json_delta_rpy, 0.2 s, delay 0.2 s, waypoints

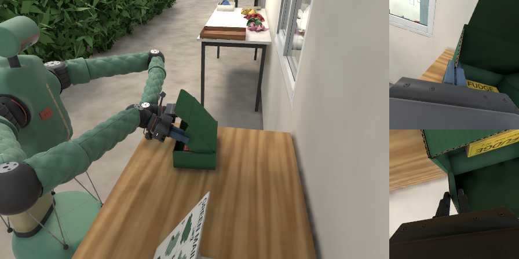R 782 -191 144, 91 -5 -41, 7 100 4, 20. L 789 39 122, 100 2 -2, 2 -100 5, 2. Base. Camera 865 -1099 753, -5 85 -53, 100 5 0

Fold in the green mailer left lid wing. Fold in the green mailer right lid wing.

{"right": {"position": {"x": -17.4, "y": 0.7, "z": 5.4}, "rotation": {"roll": 0.2, "pitch": -0.2, "yaw": -0.2}}, "left": {"position": {"x": 0.1, "y": -0.1, "z": 0.5}, "rotation": {"roll": -0.2, "pitch": 0.0, "yaw": 0.3}, "grip": 0.00}, "base": {"forward": -0.1, "left": 0.0, "turn_left": 0.0}}
